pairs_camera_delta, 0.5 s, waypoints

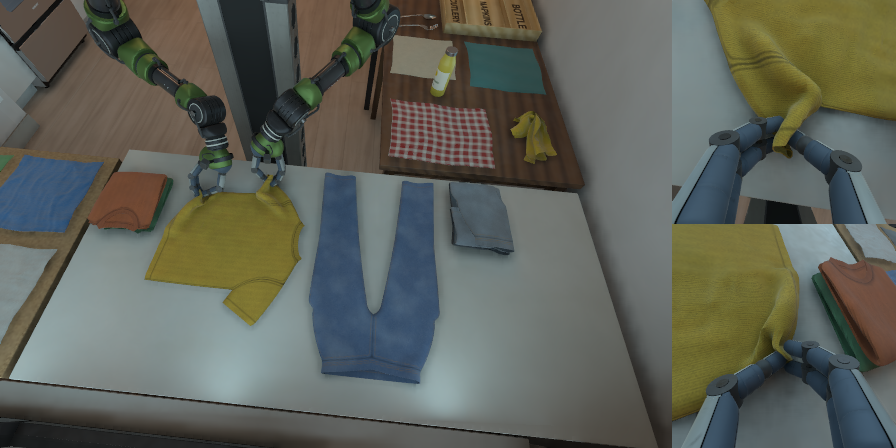R -398 -94 972, -50 79 34, -86 -46 -21, 0, tips 0 -6 142, 12 8 145, -12 7 145. L -201 -133 996, -7 76 64, -100 -1 -9, 0, tips 0 7 143, 12 -8 145, -12 -7 145. Base. Camera 838, 3 -48 -88

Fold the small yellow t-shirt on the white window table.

R: position x=+0 y=-1 z=-11 rotation rx=+10.4 ry=+1.9 rz=-1.7 thumb thumb_x=+0 thumb_y=+1 thumb_z=+0 index index_x=+0 index_y=-3 index_z=-1 middle middle_x=+0 middle_y=-2 middle_z=+0 | L: position x=-1 y=-1 z=-30 rotation rx=+7.7 ry=+0.9 rz=-0.2 thumb thumb_x=+0 thumb_y=-9 thumb_z=-4 index index_x=+0 index_y=+7 index_z=-3 middle middle_x=+0 middle_y=+7 middle_z=-3
